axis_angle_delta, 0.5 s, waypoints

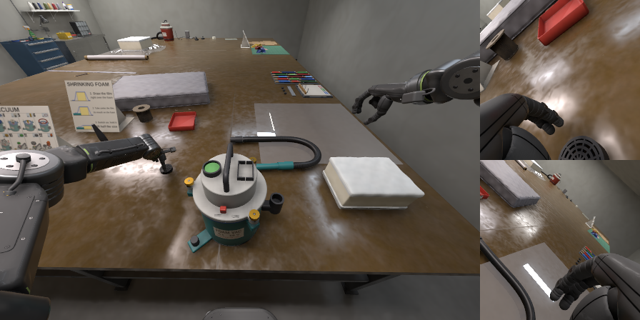R 549 -345 353, 25 5 -97, 95 20 26, 32, tips 12 17 105, 20 62 105, 5 61 105, -8 34 55, -18 33 50. L 673 355 42, -1 0 -100, -91 -42 1, 74, tips 12 4 105, 20 -83 106, 6 -83 105, -8 -34 56, -18 -32 50. Base. Head 0 43. Camera 137 -1 569, 73 0 -68, 0 -100 0

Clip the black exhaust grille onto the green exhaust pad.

right position: 0.1 0.0 0.0; rotation: 0.00 0.99 0.11 0.1; gripper: 3.2; thumb: 0.0 0.0 0.0; index: 0.0 0.1 0.0; ring: 0.0 0.0 -0.1; little: 0.0 0.0 0.0
left position: 0.1 0.0 -2.6; rotation: 0.77 -0.64 0.00 0.7; gripper: 7.4; thumb: 0.0 0.0 0.0; index: 0.0 0.0 0.0; middle: 0.0 0.0 0.0; ring: 0.0 0.0 -0.1; little: 0.0 0.0 -0.1
base: 0.0 0.0 0.0
head: 0.1 0.0
